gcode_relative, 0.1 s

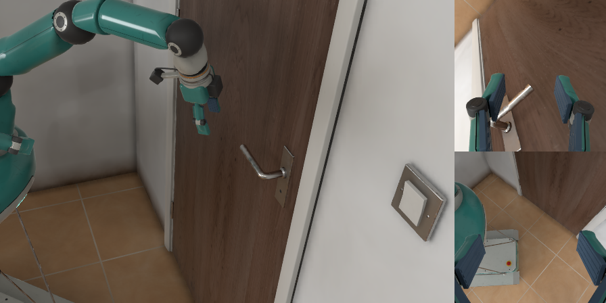R 435 -162 1230, 1 78 -63, 100 -3 -2, 96. L 636 233 1095, 14 33 -94, -5 95 32, 55. Camera 998 -710 1779, -25 75 -61, 92 37 8

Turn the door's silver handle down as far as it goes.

T2 G91 G1 X12.1 Y-6.3 Z-4.3 A6.0 B1.4 C-8.1 S54.7
